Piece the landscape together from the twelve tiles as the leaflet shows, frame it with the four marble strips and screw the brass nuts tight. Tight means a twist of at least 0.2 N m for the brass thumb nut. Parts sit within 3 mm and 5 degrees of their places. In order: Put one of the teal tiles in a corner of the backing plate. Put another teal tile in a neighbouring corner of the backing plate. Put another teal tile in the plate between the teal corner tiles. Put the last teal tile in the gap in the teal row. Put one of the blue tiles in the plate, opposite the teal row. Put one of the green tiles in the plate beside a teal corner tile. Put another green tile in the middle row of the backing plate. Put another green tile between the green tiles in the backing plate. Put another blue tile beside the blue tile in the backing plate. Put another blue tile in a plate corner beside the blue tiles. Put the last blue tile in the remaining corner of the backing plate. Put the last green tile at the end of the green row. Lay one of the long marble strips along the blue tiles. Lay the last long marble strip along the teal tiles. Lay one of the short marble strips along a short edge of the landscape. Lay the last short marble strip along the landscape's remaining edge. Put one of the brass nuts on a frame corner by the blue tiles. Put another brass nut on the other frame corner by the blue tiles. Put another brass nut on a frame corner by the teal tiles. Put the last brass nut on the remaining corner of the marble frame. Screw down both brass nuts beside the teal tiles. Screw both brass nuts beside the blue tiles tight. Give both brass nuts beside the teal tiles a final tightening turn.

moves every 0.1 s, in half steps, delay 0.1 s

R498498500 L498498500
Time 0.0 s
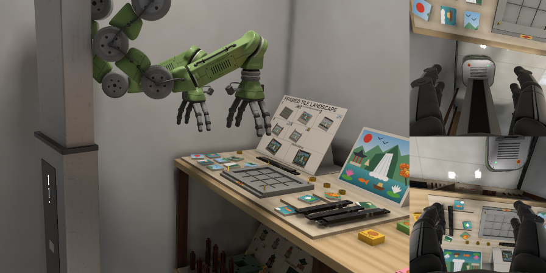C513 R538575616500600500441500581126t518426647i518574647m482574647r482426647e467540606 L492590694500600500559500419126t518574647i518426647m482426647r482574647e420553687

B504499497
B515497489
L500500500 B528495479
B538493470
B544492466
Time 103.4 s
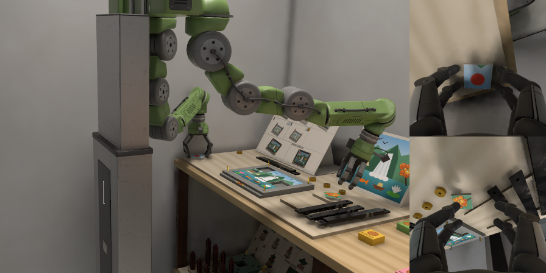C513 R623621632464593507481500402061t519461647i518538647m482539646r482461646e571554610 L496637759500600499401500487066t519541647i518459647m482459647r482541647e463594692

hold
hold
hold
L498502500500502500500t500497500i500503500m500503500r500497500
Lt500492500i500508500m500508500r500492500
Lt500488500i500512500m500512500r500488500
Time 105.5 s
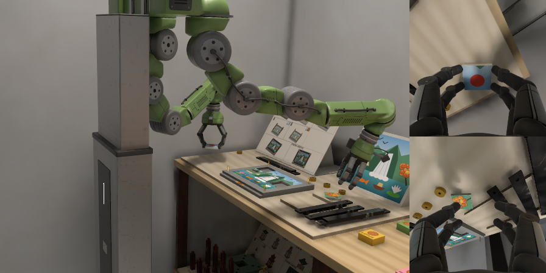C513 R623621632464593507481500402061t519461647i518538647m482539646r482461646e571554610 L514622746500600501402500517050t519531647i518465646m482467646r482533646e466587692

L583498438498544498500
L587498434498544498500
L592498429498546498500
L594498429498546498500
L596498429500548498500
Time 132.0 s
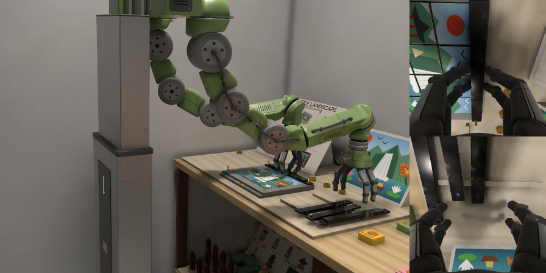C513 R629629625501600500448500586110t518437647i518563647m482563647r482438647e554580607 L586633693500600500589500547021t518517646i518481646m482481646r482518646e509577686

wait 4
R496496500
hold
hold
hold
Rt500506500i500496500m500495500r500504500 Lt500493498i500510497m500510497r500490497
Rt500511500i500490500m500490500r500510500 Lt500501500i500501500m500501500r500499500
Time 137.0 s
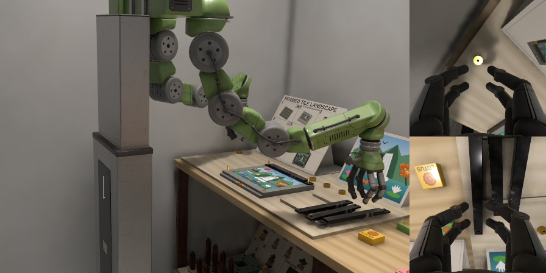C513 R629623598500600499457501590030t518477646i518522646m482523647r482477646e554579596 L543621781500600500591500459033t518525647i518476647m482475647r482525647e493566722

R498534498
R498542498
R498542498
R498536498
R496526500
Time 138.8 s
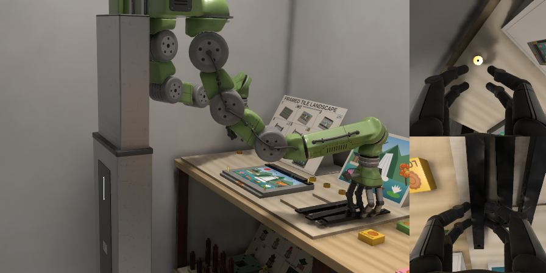C513 R629635597500600500457500590022t518481647i518519646m482519647r482481647e552583596 L543621781500600500591500459033t518525647i518476647m482475647r482525647e493566722

Ri500480492m500480492
R498486500
R498468500i500481493
R487450509500506500500r500518493
R466436525500516500500
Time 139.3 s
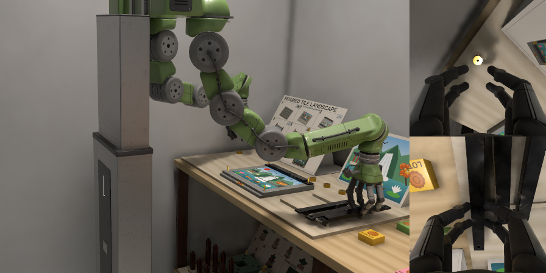C513 R629631597500600500457500590021t518481646i518518646m482518646r482482646e552582596 L543621781500600500591500459033t518525647i518476647m482475647r482525647e493566722

R444444546500530500500
R427468563500540502500
R416488574500546502500
R414496576500548502500e436508521 Le502502502
R414498576502550504500
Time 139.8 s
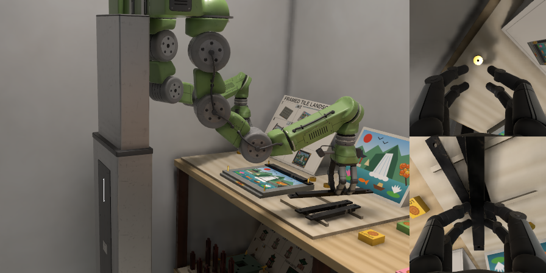C513 R612622612501600500488500599021t518481646i518518646m482518646r482482646e541585600 L543621781500600500591500459033t518525647i518476647m482475647r482525647e493566722

R414498574502550504500
R414500574500548502500
R414500576500548502500
R414500574502548502500
R414500574502548502500
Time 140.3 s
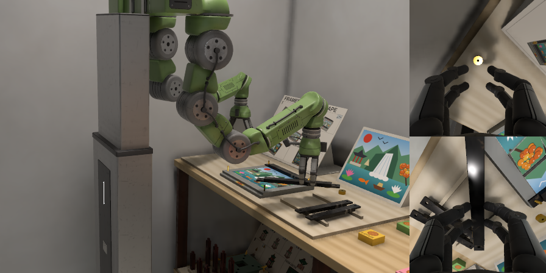C513 R589622632501600500532500595021t518481646i518518646m482518646r482482646e524587603 L543621781500600500591500459033t518525647i518476647m482475647r482525647e493566722

R416498572502548502500
R418498570502546502500
R418498570502546502500
R416500572502548502500
R416500570502548502500
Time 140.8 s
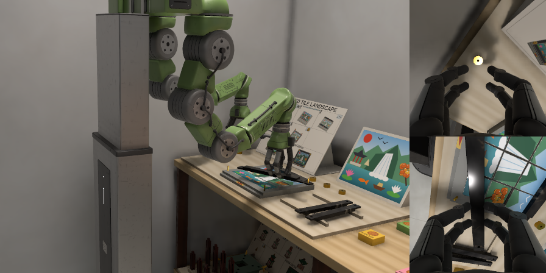C513 R567622651501600500569500572021t518481646i518518646m482518646r482482646e514587603 L543621781500600500591500459033t518525647i518476647m482475647r482525647e493566722

R421502566502544502500
R436508553502534502500
R459516533502522502500
R479514514502512502500
R492506503 L500498498
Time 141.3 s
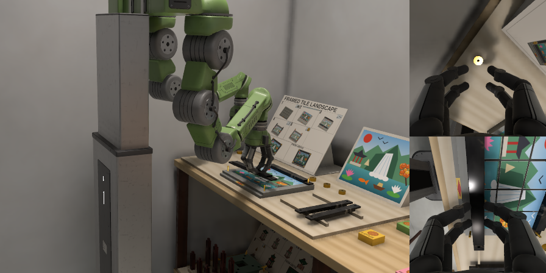C513 R552624665500600499588500548021t518481646i518518646m482518646r482482646e511589605 L542621781500600500591500459033t518525647i518476647m482475647r482525647e493566722

hold
hold
R500498498502500500500
hold
hold
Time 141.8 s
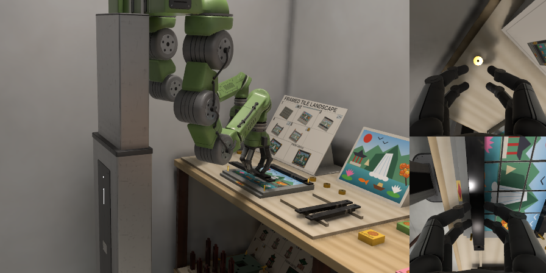C513 R551625665500600500588500547021t518481646i518518646m482518646r482482646e511590605 L543621781500600500591500459033t518525647i518476647m482475647r482525647e493566723

R496498498
R492500495502500500500
R488500493
R488500493
R488500493502502500500e492498493
R490502493e493496491
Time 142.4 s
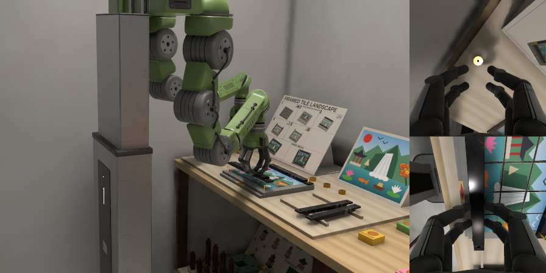C513 R550625664500600501588500547021t518481646i518518646m482518646r482482646e510591604 L543621781500600500591500459033t518525647i518476647m482475647r482525647e493566723

R490502493502500502500e493498491
R490502493502500502500e495498492 Le502500500
R490502493e494500494
R492504495502500500500e494504496
R494508496e496506498
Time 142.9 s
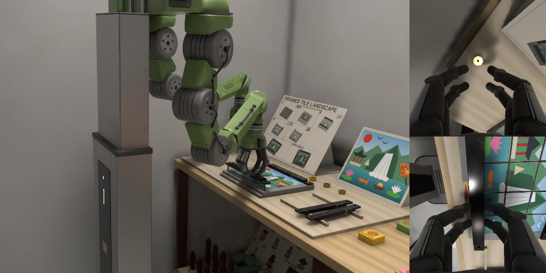C513 R547626663499600502589500546021t518481646i518518646m482518646r482482646e508590601 L543621781500600500591500459033t518525647i518476647m482475647r482525647e493566723

R498508498e498504498
R498508498
R498508498
R498508498
R498508498
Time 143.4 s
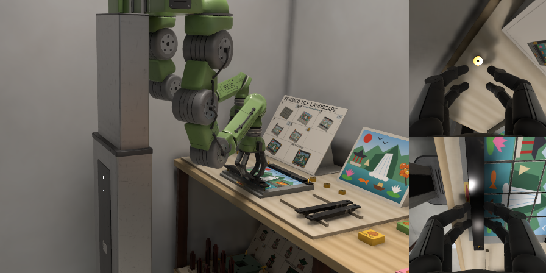C513 R546629663499600502589500547021t518481646i518518646m482518646r482482646e508592600 L543621781500600500591500459033t518525647i518476647m482475647r482525647e493566723

R498508498
R496510496
R498510498
R498510498
R498506498
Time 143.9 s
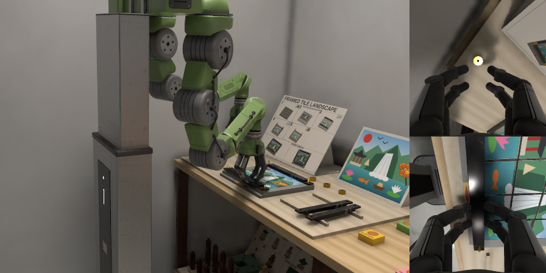C513 R546632663499600502589500546021t518481646i518518646m482518646r482482646e507593599 L543621781500600500591500459033t518525647i518476647m482475647r482525647e493566723

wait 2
Rt500509497i500485494m500486495r500514495
Rt500503499i500495499m500495499r500505499
Rt500499500i500501500m500501500r500499500
Rt500499500i500501500m500501500r500499500
Rt500498500i500501500m500501500r500498500
R500500498t500498500i500502500m500502500r500498500
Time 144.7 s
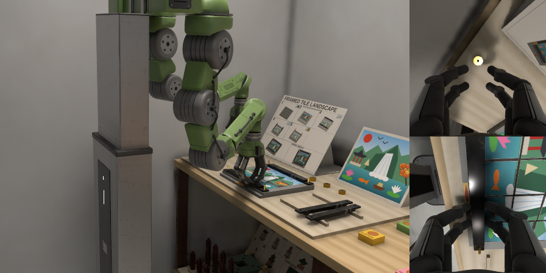C513 R546633663499600503589500546025t518479646i518520647m482521647r482480646e507593599 L543621781500600500591500459033t518525647i518476647m482475647r482525647e493566723

Rt500494500i500507500m500506500r500494500
Rt500489500i500512499m500512499r500489500
Rt500484501i500516500m500516500r500484501
Rt500486500i500515500m500515500r500485500
Rt500491500
hold
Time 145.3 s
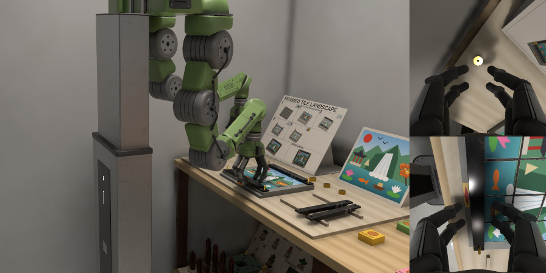C513 R546633663499600503589500546058t518463647i518536647m482536647r482464647e507593599 L543621781500600500591500459033t518525647i518476647m482475647r482525647e493566723

hold
Rr500499500
R500494498
R502470498
R514448497
R554450496498500498500
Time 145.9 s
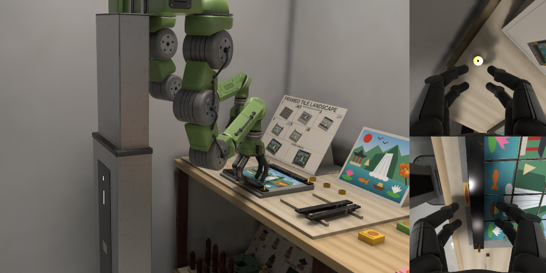C513 R546630663499600503589500546066t518459646i518541647m482541646r482459646e508592600 L543621781500600500591500459033t518525647i518476647m482475647r482525647e493566723

R593464495
R611484496496500500500
R605502496
R575516496498500498500
R538524497
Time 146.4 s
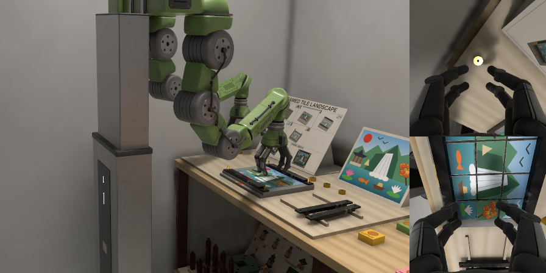C513 R569623663498600501589501547066t518459646i518541647m482541646r482459646e519586610 L543621781500600500591500459033t518525647i518476647m482475647r482525647e493566723

R512518497
hold
Re492480493
hold
hold
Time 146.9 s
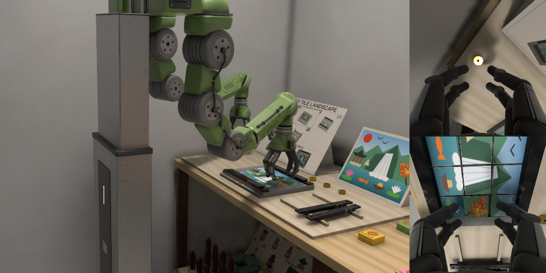C513 R574627662500600500589500547066t518459646i518541647m482541646r482459646e521588611 L543621781500600500591500459033t518525647i518476647m482475647r482525647e493566723

R498514498e498516500 Le502510502
R494526496
R494528496
R498520498
R506512500
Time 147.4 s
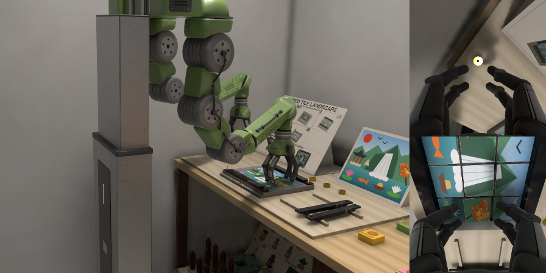C513 R573631662500600500589500546066t518459646i518541647m482541646r482459646e520590610 L543621781500600500591500459033t518525647i518476647m482475647r482525647e493568723

R512502505
R515498507
R515498507
R516500505
R514496505
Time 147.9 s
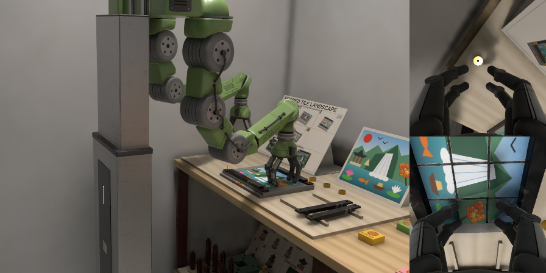C513 R576633664500600500589500546066t518459646i518541647m482541646r482459646e523590612 L543621781500600500591500459033t518525647i518476647m482475647r482525647e493568723

R508478503
R502458500
R498452498
R498458496
R500474498
